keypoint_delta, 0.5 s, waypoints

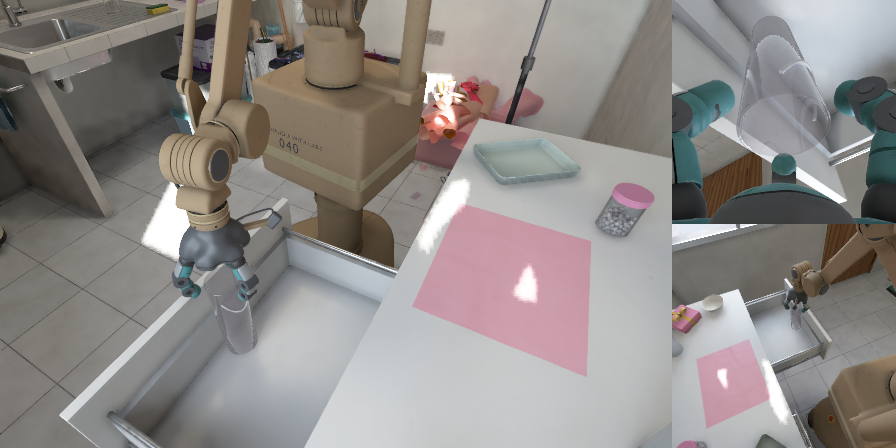R -191 495 414, -1 99 -12, -7 -12 -99, 77, tips 0 -49 120, 43 25 119, -42 24 119. Camera 1280, 0 67 75, 100 0 0

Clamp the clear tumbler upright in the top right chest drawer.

R453470529499505470552487486t500500500i500500500m500500500
